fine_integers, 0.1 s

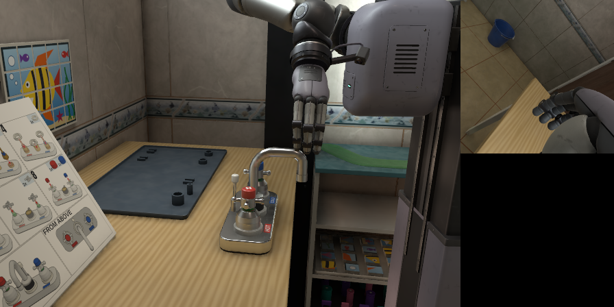R 231 239 224, 0 0 -100, 18 98 0, 60, tips 12 3 105, 17 75 105, 3 76 105, -11 76 102. Base. Camera 350 882 396, 2 -96 -29, -100 -2 1
23099,23915,22386,-2779,-31271,20,6015,1242,272,10452,1742,7522,10507,343,7570,10504,-1074,7604,10184,0,0,0

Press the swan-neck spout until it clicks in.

done
